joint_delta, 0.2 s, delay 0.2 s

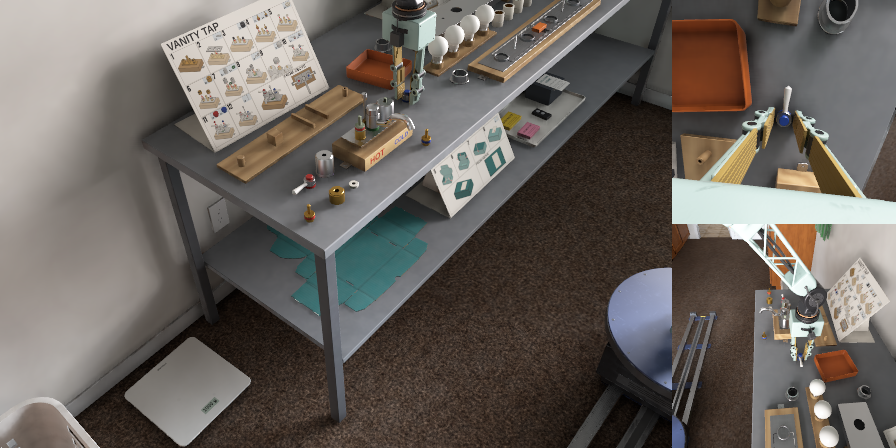R joints -14 57 84 0 40 -76, 903 216 827, 0 0 -100, -100 0 0, 38. Torso joints 151. Base. Camera -37 1519 1842, 50 -52 -69, -75 -66 -5

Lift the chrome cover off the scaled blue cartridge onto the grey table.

R500496500500503500503 B500500500
